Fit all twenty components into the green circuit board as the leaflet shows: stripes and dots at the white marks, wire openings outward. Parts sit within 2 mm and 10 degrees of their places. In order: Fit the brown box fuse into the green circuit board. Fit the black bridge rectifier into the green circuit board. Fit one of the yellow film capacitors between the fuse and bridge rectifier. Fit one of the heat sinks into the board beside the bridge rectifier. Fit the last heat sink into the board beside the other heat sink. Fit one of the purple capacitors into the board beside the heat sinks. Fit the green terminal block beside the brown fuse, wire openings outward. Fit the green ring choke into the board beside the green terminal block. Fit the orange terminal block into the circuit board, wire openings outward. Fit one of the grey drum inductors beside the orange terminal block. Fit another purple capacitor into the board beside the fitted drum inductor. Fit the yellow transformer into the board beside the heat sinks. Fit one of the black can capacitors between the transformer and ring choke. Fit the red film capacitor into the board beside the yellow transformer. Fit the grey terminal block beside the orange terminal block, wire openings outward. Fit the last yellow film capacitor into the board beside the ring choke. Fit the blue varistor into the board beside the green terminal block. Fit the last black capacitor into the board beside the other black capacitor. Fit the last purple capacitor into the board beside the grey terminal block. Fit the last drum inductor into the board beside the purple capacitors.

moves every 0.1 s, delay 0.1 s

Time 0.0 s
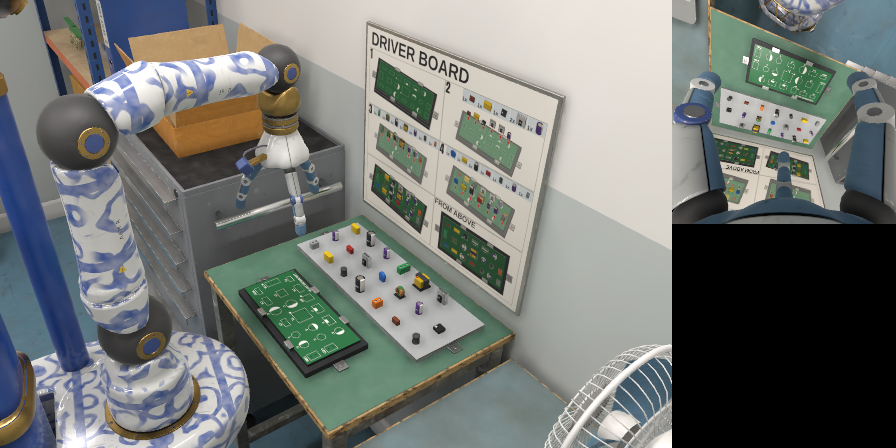C532 R474638487500600501462500593142t500418647i571541647m429541647e415577430

hold
B500503500
B499511500
B498522500
B497531500
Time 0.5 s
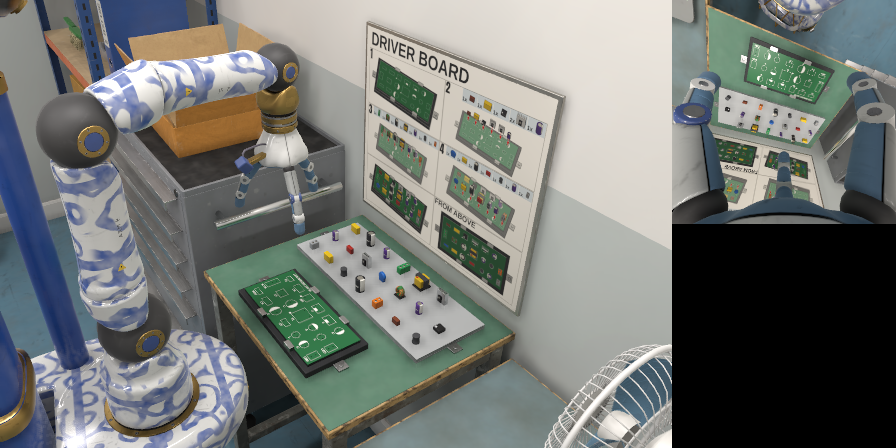C532 R473638489500600501462499593142t500418647i571541647m429541647e414577432

B496537500
B495541500
B496540500
B497535500
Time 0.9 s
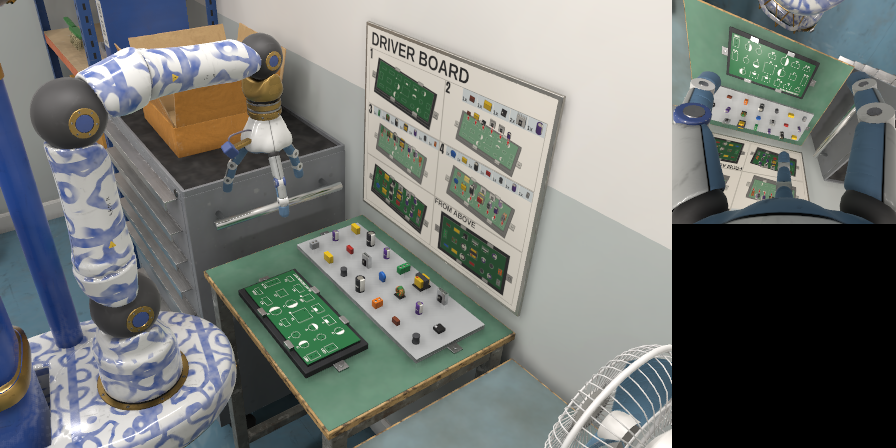C532 R465638504500600501462500593142t500418647i571541647m429541647e407577445

B497528500
B498519500
hold
hold
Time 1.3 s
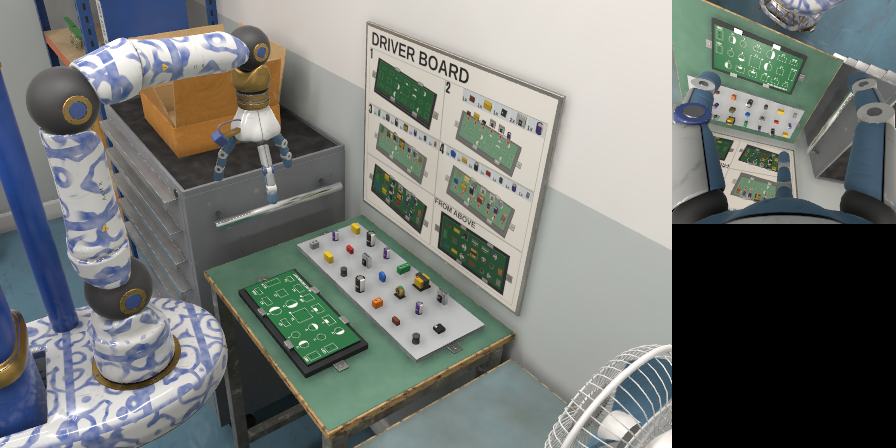C532 R460638513501600500462500593142t500418647i571541647m429541647e401577456

hold
hold
hold
hold
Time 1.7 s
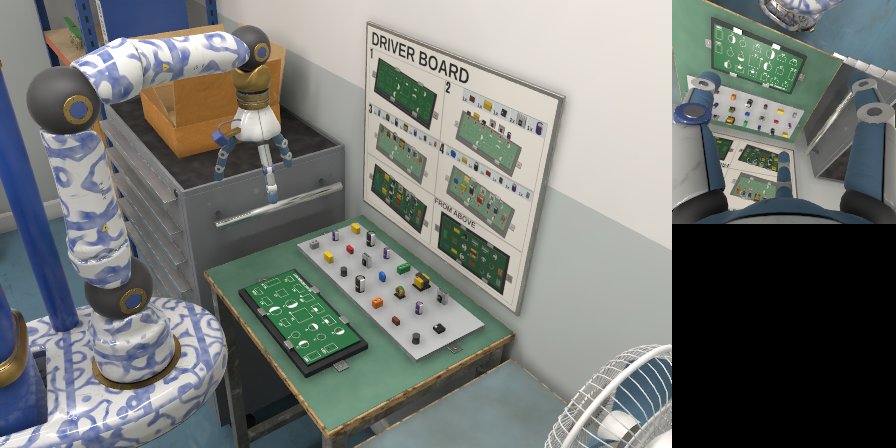C532 R460638513500600501462500593142t500418647i571541647m429541647e401577457

R505502498t500503500i497499500m503499500
R511504497500499500500t500509500i493496500m507496500
R519506495t500512500i490494500m510494500
R523507493500499500500t500510500i491494500m509494500
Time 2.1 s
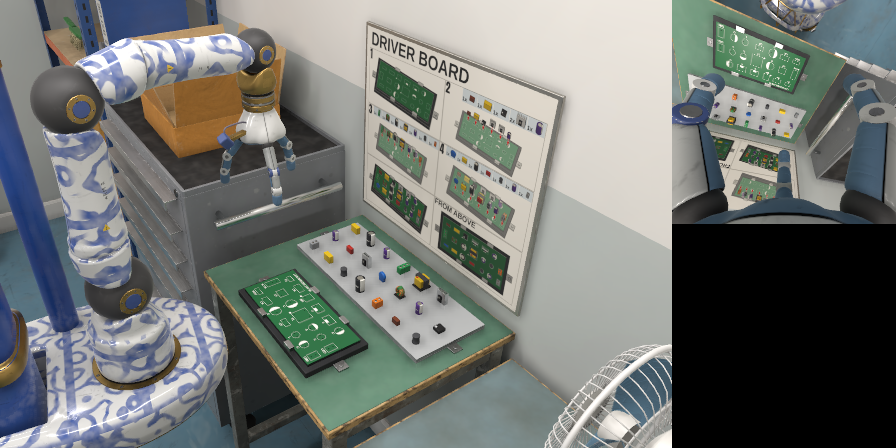C532 R463639512500600501461500592135t500424647i565538647m435538647e402577457

R525509492500498500500t500507500i491495500m509495500
R526510492t500506500i491495500m509495500
R526511493500498500500t500505500i491495500m509495500
R526511493t500506500i491495500m509495500
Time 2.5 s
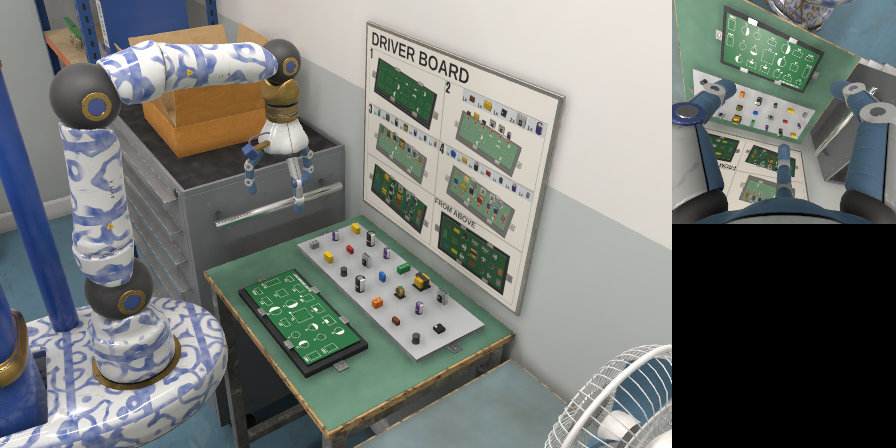C532 R474643508500600501460499591111t500435647i554531647m446531647e408577461

R524511493500498499500t500507500i491495500m509495500
R524511492t500508500i491494500m509494500
R524512492500499499500t500508500i490494500m510494500
R524513493500498500500t500508500i490494500m510494500
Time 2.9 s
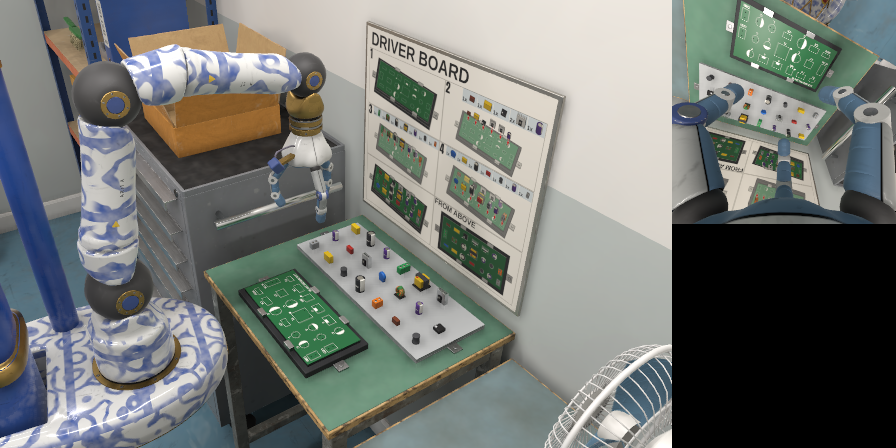C532 R485648505500600500457500590088t500444647i543525647m457525647e414578465

R524514493t500508500i490494500m510494500
R524514493500498499500t500508500i489494500m511494500
R523515493t500510500i489494500m511494500
R522515493500499499500t500512499i489494499m511494499
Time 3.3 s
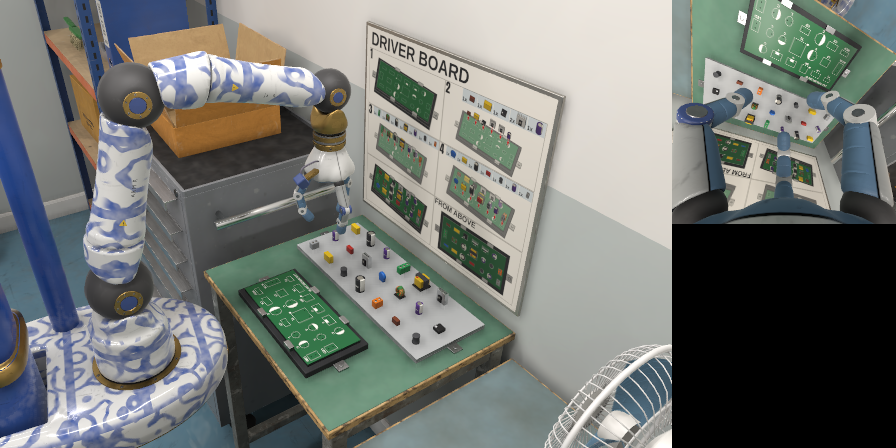C532 R495654502500600500455500589063t500454647i531518647m469518647e421579468

R522516493500499500500t500512499i488493499m512493499
R522517494500498500500t500513500i489494500m511494500
R521518494t500512500i496498500m504498500
R520518494500498499500t500512500i496498500m504498500
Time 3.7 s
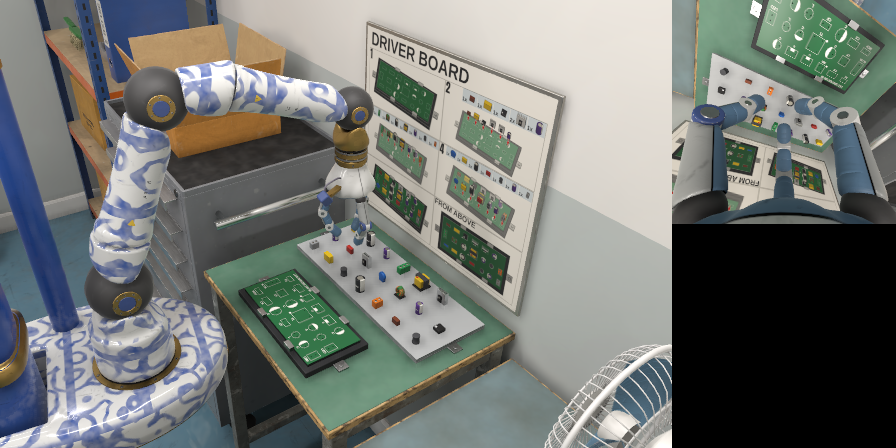C532 R504661499499600500453500588033t500469647i518511647m482511647e429582471

R520519494t500504500i498499499m502499499
R519520494500499499500t500507497i487492494m513492494
R518521494500498500500t500502500i499499500m501499500
R517521495t500504500
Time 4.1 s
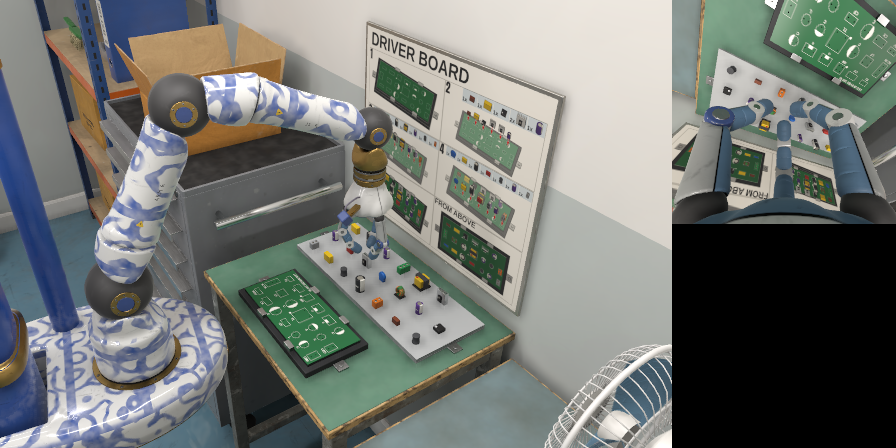C532 R513669497500600500451500587016t500479645i511507644m489507644e437585474

R516522496500498499500t500501502
R515523496t500503499i496498498m504498498
R514524495500499499500t500512494i483490490m517490490
R514524496500498500500t500501501i501501501m499501501
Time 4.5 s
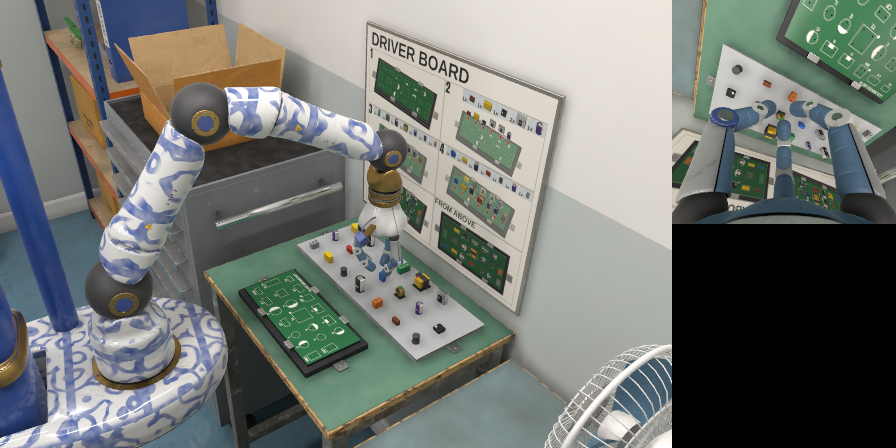C532 R520679495500600500449500586015t500482646i512507645m488507645e445590475

R512525496t500498502
R511526496500499499500t500494503
R509526497501499499500
R508526498
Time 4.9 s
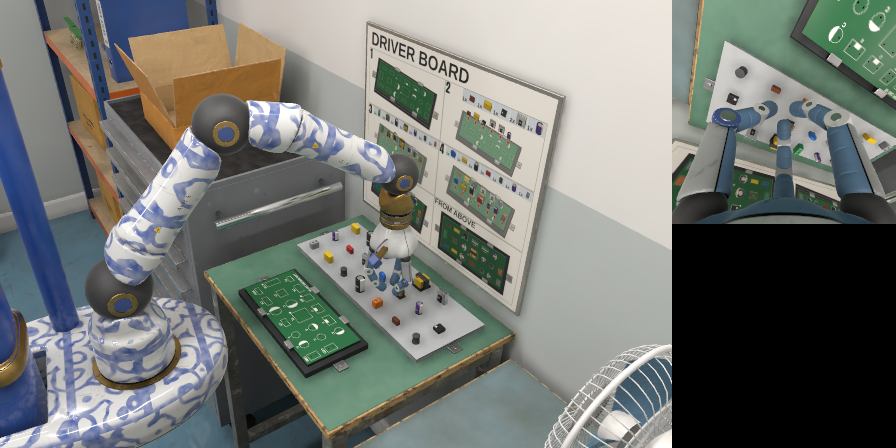C532 R525690493500600500447500585018t500482646i514508647m486508647e452595476

R507525497500499500500
R506524498
R504519499m499500500
R502513500
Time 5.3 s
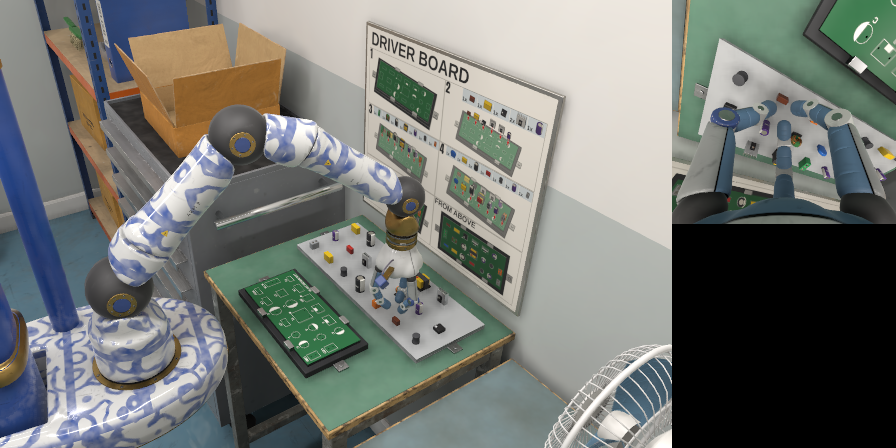C532 R528701492499600500446500584020t500482646i515509647m485509647e458600477

R500506500
R500502500
hold
hold
R501504499500500499500e500501503
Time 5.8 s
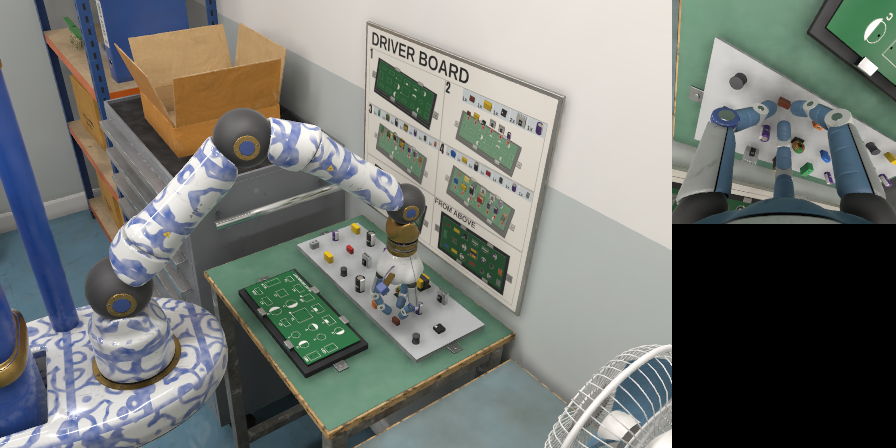C532 R528704492500600500446500584020t500482646i515509647m484509647e459601477

R501510498501500499500e502503503
R500513499
R501512499
R500510500
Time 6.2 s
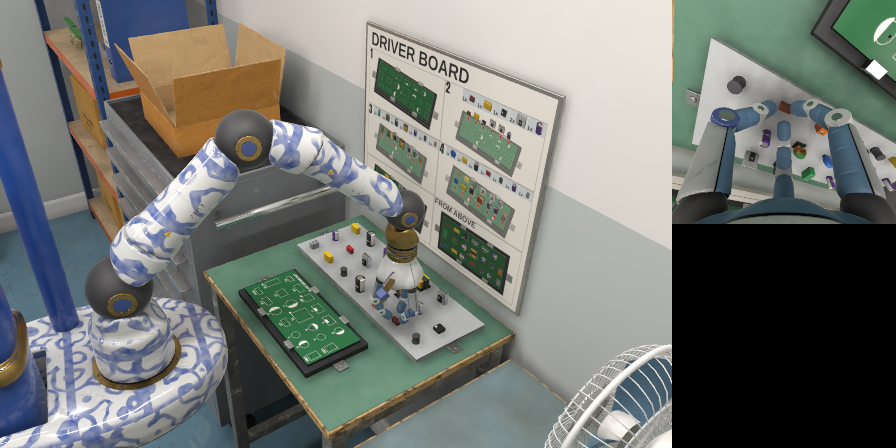C532 R529707492500600501446500584020t500482646i515509647m484509647e460602478

R500508500t500502500i497498500m503499500
Rt500504500i495497500m505497500
Rt500504500
R500500500t500504500i495497499m505497499
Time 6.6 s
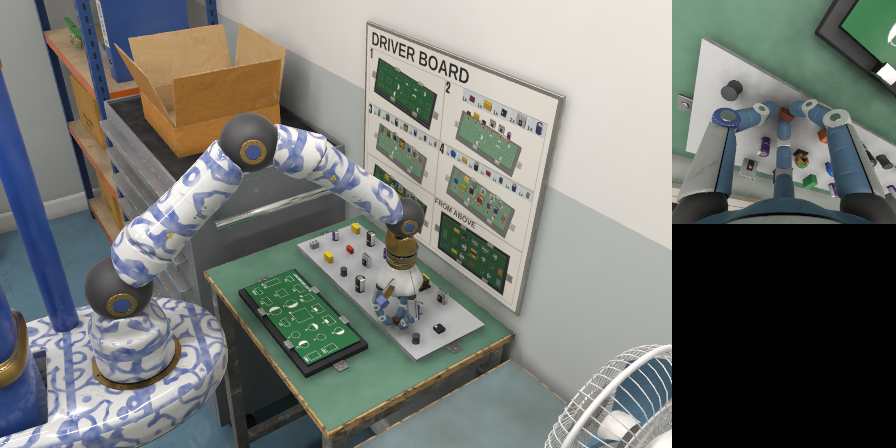C532 R529710492500600501446500584016t500483646i513508647m486508647e462604478

Rt500504500i495497499m505497499
Rt500504500i499500499m501500499
Rt500501499i497499498m503499498
Rt500502498i494497497m506498497
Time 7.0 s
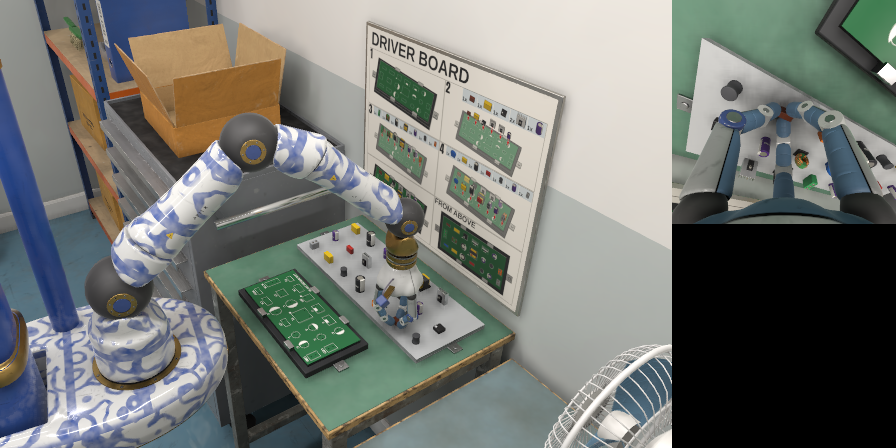C532 R529710492500600501446500584009t500487647i511506647m489506647e462604478

R500499500m506497497
R500495500
R498490501i495498498m505498498
R492483504
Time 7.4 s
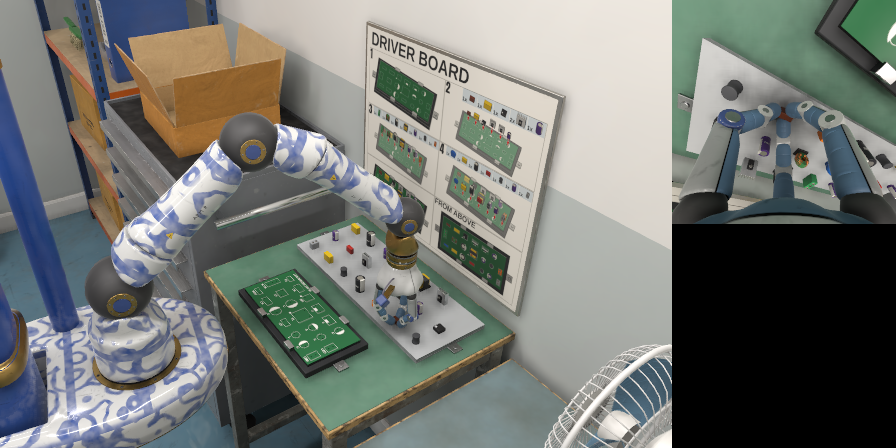C532 R529710492500600501446500584008t500487646i510505647m489505646e461603478

R483479510
R467483519
R454491527
R447496531
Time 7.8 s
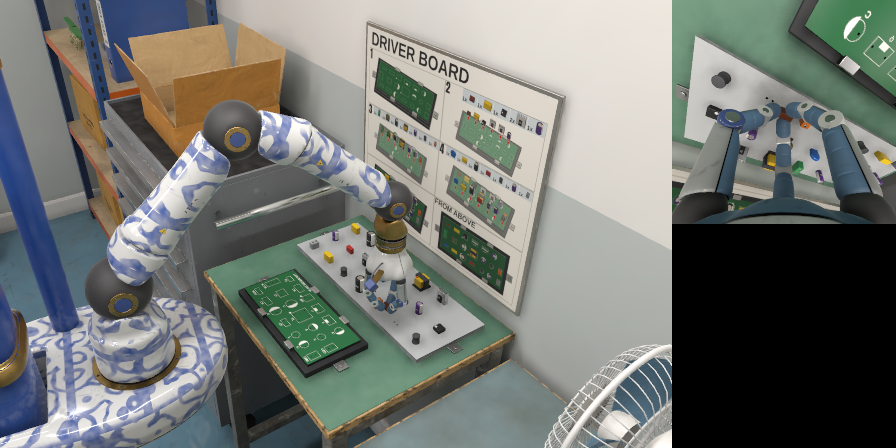C532 R521703496501600501446500584009t500487646i510505647m489505647e454597479

R445498532
R445499533
R445500533
R445500532
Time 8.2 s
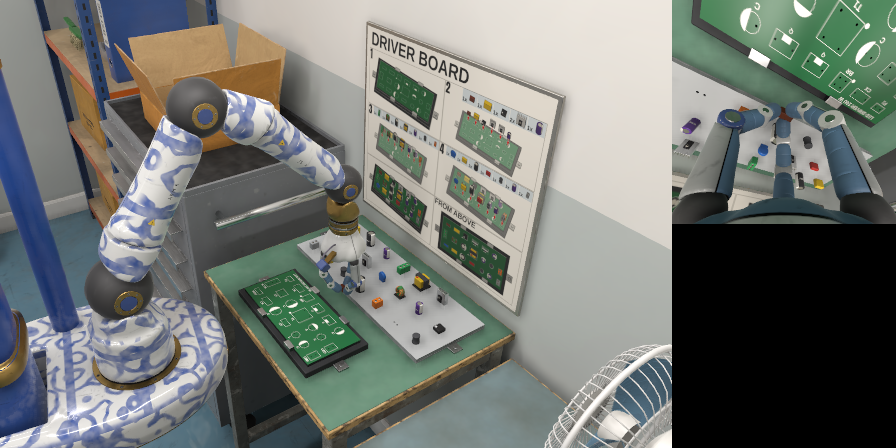C532 R498702510501600501446500584008t500487646i510505647m489505647e440589482

R447500531
R455501526
R466504520499500500500
R480507511
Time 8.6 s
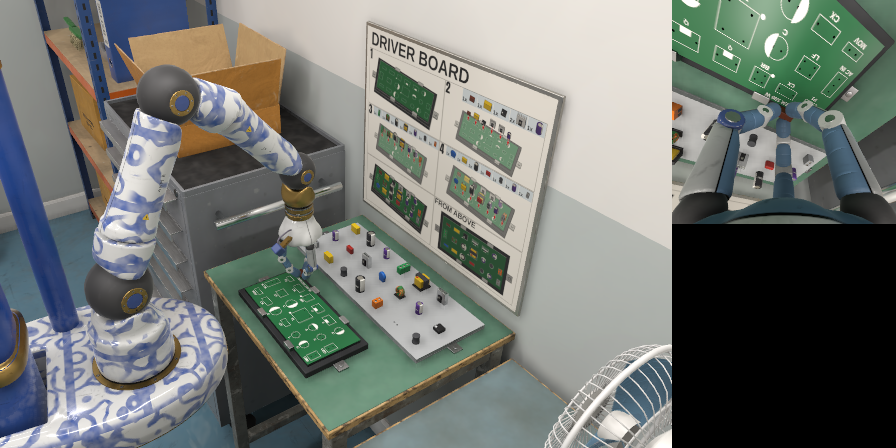C532 R476702523501600501446500584008t500487646i510505647m489505647e430585484

R491508505500500501500
R498505501
R500502500
hold
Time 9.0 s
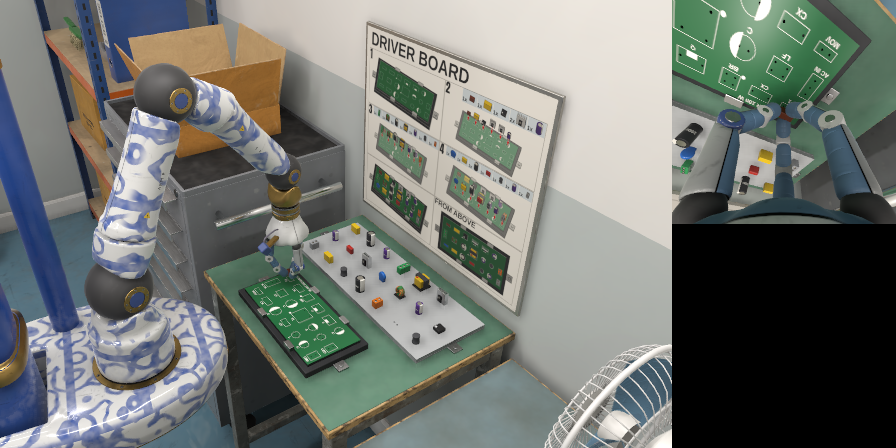C532 R471705526501600500446500584008t500487646i510505647m489505647e429586486

hold
R500502502500501500500
R500504504500502500500i494499497
R500504503
R500503501
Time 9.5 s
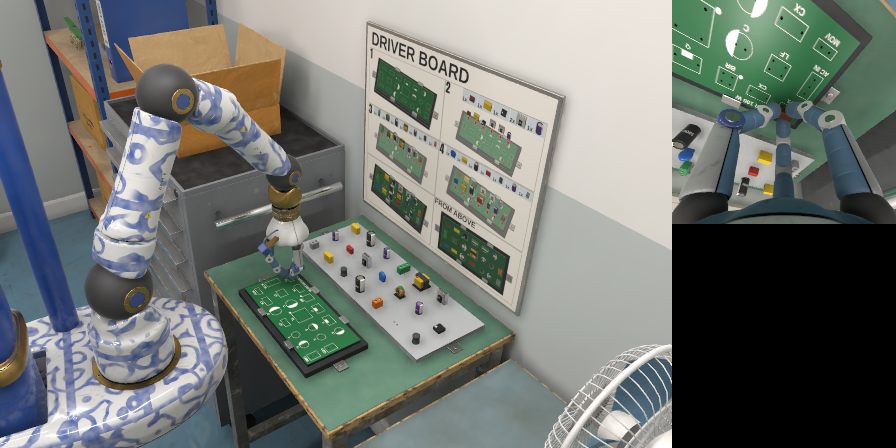C532 R471706527501600500447500585008t500487646i510505647m489505647e429586487

R500502500
R500503500
R500503500
R500502500
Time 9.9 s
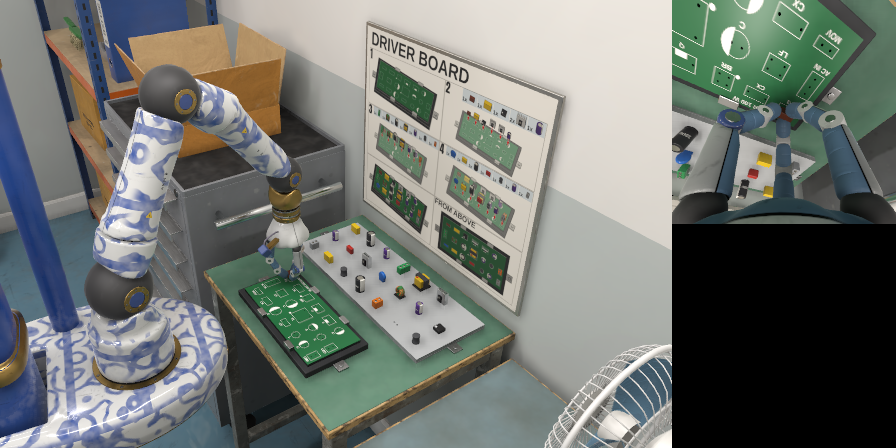C532 R471707528501600500448500585008t500487646i510505646m489505647e430587487

R500501500
hold
hold
R500501500
R500502500i496499498m504499498
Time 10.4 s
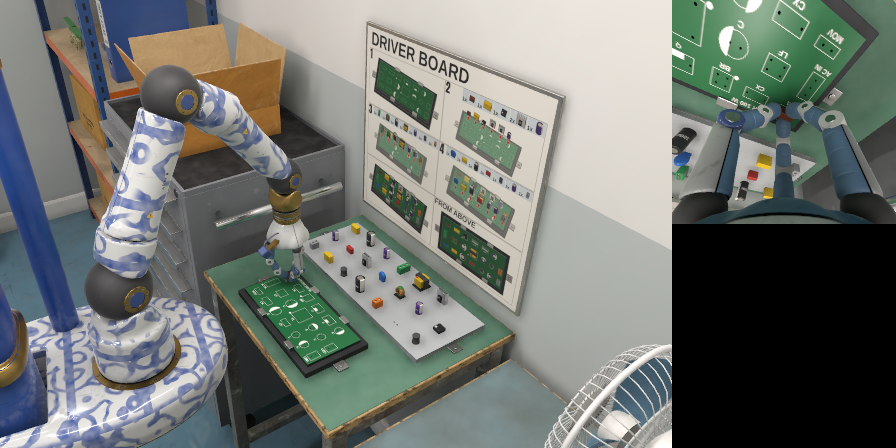C532 R471708528501600500447500585008t500487646i510505646m489505647e430587488

Rt500501500i499500500m501500500
Rt500499500i501500500m499500500
Rt500498500i501501500m499501500
Rt500498500i502501500m498501500
